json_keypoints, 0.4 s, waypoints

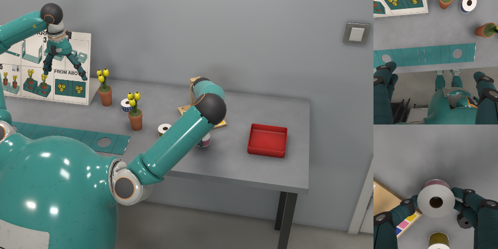R 485 -326 46, 1 1 -100, -100 10 -1, 49, tips 0 -34 145, 12 33 146, -12 32 146. L 408 164 289, 0 0 -100, 0 -100 0, 126, tips 0 75 145, 12 -74 147, -12 -74 147. Base. Camera -769 -719 1272, 70 25 -66, 32 -95 -2
{"right": {"points": [482.9, -327.5, 165.8, 519.2, -329.5, 46.3, 450.2, -322.8, 45.4], "thumb": [0.0, -33.7, 145.3], "index": [11.5, 33.4, 146.4], "middle": [-11.5, 32.0, 146.4]}, "left": {"points": [408.2, 163.5, 408.8, 408.2, 90.5, 288.8, 408.2, 236.6, 288.9], "thumb": [0.0, 75.1, 145.4], "index": [11.5, -74.1, 146.5], "middle": [-11.5, -74.1, 146.5]}, "base": [0.0, 0.0, 0.000]}

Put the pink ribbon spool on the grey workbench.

{"right": {"points": [483.8, -325.4, 150.6, 512.0, -328.1, 30.8, 457.7, -322.7, 30.3], "thumb": [0.0, -20.7, 142.7], "index": [11.5, 22.8, 144.4], "middle": [-11.5, 22.1, 144.5]}, "left": {"points": [407.9, 163.4, 409.0, 407.9, 90.3, 289.0, 407.9, 236.4, 289.0]}, "base": [-0.1, -0.1, 0.000]}
